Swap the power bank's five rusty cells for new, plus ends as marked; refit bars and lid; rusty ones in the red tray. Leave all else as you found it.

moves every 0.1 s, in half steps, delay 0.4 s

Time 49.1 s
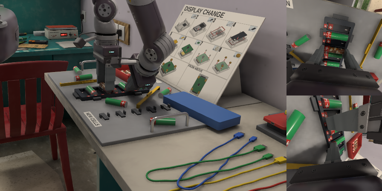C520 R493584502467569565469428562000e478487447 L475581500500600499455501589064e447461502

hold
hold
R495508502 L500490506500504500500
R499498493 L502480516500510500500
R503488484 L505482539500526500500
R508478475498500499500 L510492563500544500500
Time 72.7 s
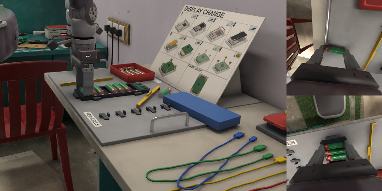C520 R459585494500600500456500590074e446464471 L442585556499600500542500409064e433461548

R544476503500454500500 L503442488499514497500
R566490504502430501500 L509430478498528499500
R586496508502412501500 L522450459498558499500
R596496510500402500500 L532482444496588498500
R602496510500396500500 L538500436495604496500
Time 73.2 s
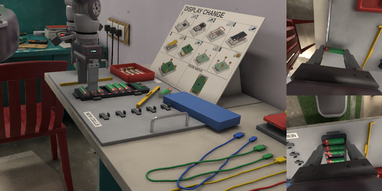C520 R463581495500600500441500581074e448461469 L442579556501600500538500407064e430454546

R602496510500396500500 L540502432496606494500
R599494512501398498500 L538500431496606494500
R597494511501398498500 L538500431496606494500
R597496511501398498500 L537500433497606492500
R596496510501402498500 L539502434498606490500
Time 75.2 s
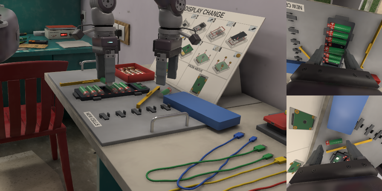C520 R521577502500600500454500411074e476483465 L475579501506599487455514588064e444459507

hold
R497500501
hold
R497500501
hold
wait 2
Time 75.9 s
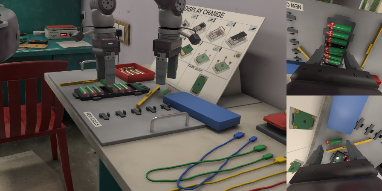C520 R521577502500600500454500411074e476482465 L475579501507599487455514588064e444459507

L496512498500502500500
L497522497
L496524498
L496520500
L497512503502500501500
L496508505506500502500
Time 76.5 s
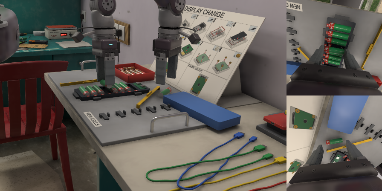C520 R521577502500600500454500411074e476483465 L475581500506599487456514589064e445461507

L497512503515502506500
L498518499522502509500
L499522497515500506500
L499522497504500502500
L498522499
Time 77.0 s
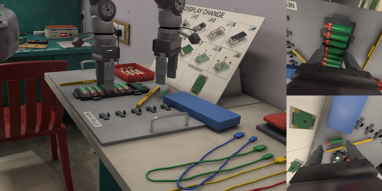C520 R521577502500600500454500411074e476483465 L474584501504600492456508589064e447463505

L498522499
hold
hold
R502526501
R501548503
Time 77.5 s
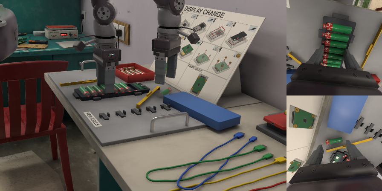C520 R520576503500600500454500411074e476483465 L474585501501600499456501590064e449464502

R502546501498498499500
R502528501 L498518499
R500516500500500500500 L498510499
R500512500500500500478 L498502499500500500510
R500504500500500500500 L498500499
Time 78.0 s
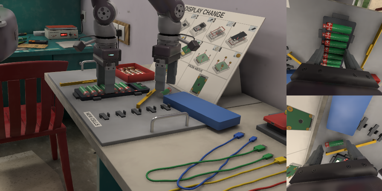C520 R521584502500600500455500411074e477489466 L474585501501600500456501590064e449464502

hold
L496500498
R496498498 L496496498
R496484498500502500500 L495480507
R496470500500508500500 L491464520500498500500
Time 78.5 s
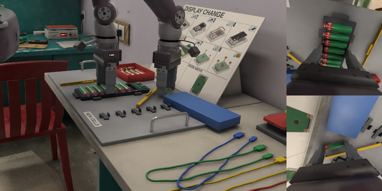C520 R521586503500600500455499411064e477491466 L475585501500600500456501590074e449464502

R485466505498530499500 L483464551500496500500
R473470508497558497500 L473472580500496500460
R463482510495584496500 L466478601500494500460
R457494514494596493500 L463482604499494502460
R455502514494602493500 L464484600501494503500
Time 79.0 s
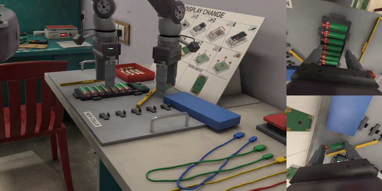C520 R520581503500600499447500415064e476486466 L473579506501600500454501589074e446458505

R455500514497604492500 L468486591502494501500
R454502511498604490500 L476490566
R456500512498606488500 L483494541502498501500
R454502511498606488500 L492498518
R456502512498602488500 L498500506502498501500
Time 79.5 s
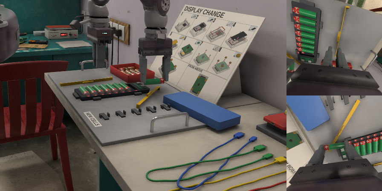C520 R509578507503600494401502485064e469480470 L464573532501600499450501587016e439453524

R460502512500594489500
R466500509500582489500 L499502497
R474500506501560492500
R484502502500538494500
R491502501
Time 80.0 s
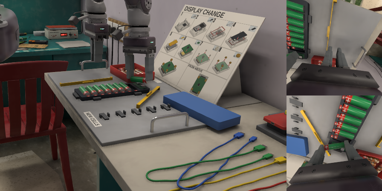C520 R498578510505599489430511570064e462478474 L462572538500600499449501586016e437452527

R496502498
R499500497500500500500
hold
R499504497
R497514497502502501500
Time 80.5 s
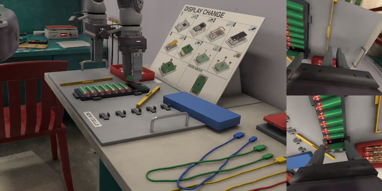C520 R494578511506599488455514588064e460477476 L462572537500600500449500586016e437452527

R493526497503504499500
R493526497
R496520498 L500504496
R497512503504502502500 L504520486499500497500
R496508505507502503500 L510536476497500497500
R497514501514500508500 L512544471495500496500
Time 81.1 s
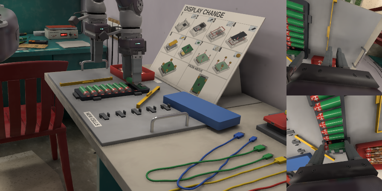C520 R493582511506599488457513589064e460479476 L462572537500600500449500586016e437452527

R498518499521500511500 L512542471495500496500
R499520497515500506500 L505528483
R499522497508502501500
R499522497
L502502501498500499500
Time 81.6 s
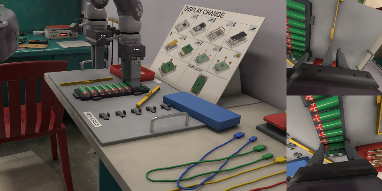C520 R493585512502600496457505590064e462480474 L465579533502600497449503586016e442459526

hold
hold
R499508497
R499502497498502499510
R499500497 L498500499
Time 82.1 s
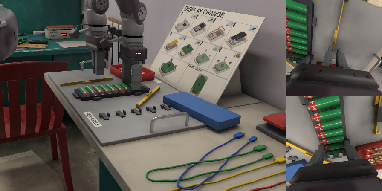C520 R493585512500600501456499590064e463480473 L465581531503600496449505586016e442460526

hold
L497500497
R500494496
R504474491500494500500
R510456481500482500500
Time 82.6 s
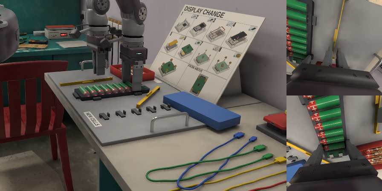C520 R494585512500600501457499590074e463479473 L466582531503600496449505586016e442460526

R525464452500452500500
R539486423500426500460
R545500413499418502460
R542502422499424502460
R530504445500446500500
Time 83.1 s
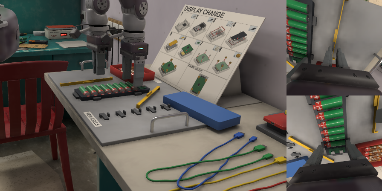C520 R495579509500600501448500585074e463473469 L465581531503600496449505586016e442460526

R517506464498466499500
R505506483498484499500
R500504496500494500466
R498502499
hold
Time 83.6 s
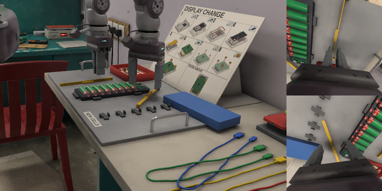C520 R506578490500600501408499540066e470470460 L466581531503600496449505586016e442460526

hold
hold
R502508505 L499514497506500502500
R505514513 L499524497508500506500
R506518516499500497500 L499526497507500505500
R507518514 L499522497
